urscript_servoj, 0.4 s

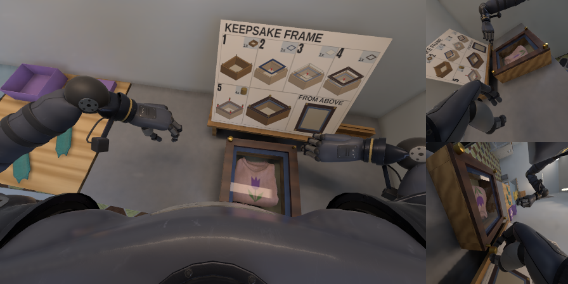R joints -34 33 36 131 92 -82 -106, 313 -302 921, 57 14 -81, -15 99 6, 3, tips 14 34 125, 16 61 125, 7 44 68, -9 41 60, -21 40 55. L joints 32 62 -44 136 80 -66 -21, 333 143 951, -1 0 -100, -15 99 0, 28, tips 15 -25 125, 23 -68 126, 6 -68 126, -10 -41 66, -21 -39 60. Torso joints 730. Base. Head 0 66. Camera 109 0 1418, 41 0 -91, 0 -100 0
servoj([-0.5948, 0.5739, 0.6229, 2.2948, 1.6118, -1.4253, -1.8542]) # right
rq_move(246) # right
set_thumb([0.014, 0.034, 0.125]) # right
set_index([0.016, 0.061, 0.125]) # right
set_middle([0.007, 0.044, 0.068]) # right
set_ring([-0.009, 0.041, 0.060]) # right
set_little([-0.021, 0.040, 0.055]) # right
servoj([0.5584, 1.0749, -0.7727, 2.3741, 1.4000, -1.1582, -0.3692]) # left
rq_move(181) # left
set_thumb([0.015, -0.025, 0.125]) # left
set_index([0.023, -0.068, 0.126]) # left
set_middle([0.006, -0.068, 0.126]) # left
set_ring([-0.010, -0.041, 0.066]) # left
set_little([-0.021, -0.039, 0.060]) # left
set_torso([0.730])
set_base([0.000, 0.000, 0.0000])
set_head([-0.0012, 1.1510])

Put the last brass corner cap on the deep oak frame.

servoj([-0.5474, 0.5800, 0.5318, 2.3135, 1.5486, -1.3866, -1.8000]) # right
rq_move(255) # right
set_thumb([0.015, 0.039, 0.123]) # right
set_index([0.016, 0.056, 0.124]) # right
set_middle([0.006, 0.044, 0.068]) # right
set_ring([-0.010, 0.042, 0.059]) # right
set_little([-0.021, 0.041, 0.054]) # right
rq_move(180) # left
set_index([0.024, -0.069, 0.126]) # left
set_middle([0.006, -0.069, 0.126]) # left
set_ring([-0.010, -0.041, 0.065]) # left
set_base([0.000, 0.000, -0.0001])
set_head([0.0007, 1.1504])
